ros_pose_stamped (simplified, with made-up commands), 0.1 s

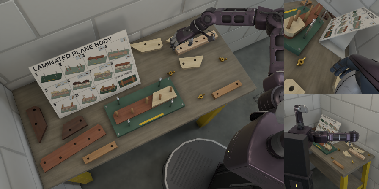R 467 -371 110, 0 0 -100, 74 68 0, 68, tips 12 -1 104, 18 80 105, 3 80 105, -10 80 102, -23 79 90. Base. Camera 324 287 1177, 16 -31 -94, -87 -49 1
pose: {position: {x: 0.4668, y: -0.3715, z: 0.1102}, orientation: {x: -0.402, y: -0.916, z: 0.000, w: 0.001}}
gripper: {position: 0.0684}
thumb: {thumb_x: 0.0123, thumb_y: -0.0012, thumb_z: 0.1044}
index: {index_x: 0.0176, index_y: 0.0799, index_z: 0.1053}
middle: {middle_x: 0.0034, middle_y: 0.0797, middle_z: 0.1054}
ring: {ring_x: -0.0103, ring_y: 0.0803, ring_z: 0.1023}
little: {little_x: -0.0228, little_y: 0.0791, little_z: 0.0901}
base: {forward: 0.0000, left: 0.0000, turn_left: 0.000}

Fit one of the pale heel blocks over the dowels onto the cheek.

pose: {position: {x: 0.4693, y: -0.3962, z: 0.1026}, orientation: {x: -0.480, y: -0.877, z: 0.001, w: 0.001}}
thumb: {thumb_x: 0.0124, thumb_y: -0.0011, thumb_z: 0.1045}
index: {index_x: 0.0176, index_y: 0.0801, index_z: 0.1053}
middle: {middle_x: 0.0034, middle_y: 0.0799, middle_z: 0.1054}
ring: {ring_x: -0.0103, ring_y: 0.0802, ring_z: 0.1022}
little: {little_x: -0.0230, little_y: 0.0812, little_z: 0.0899}
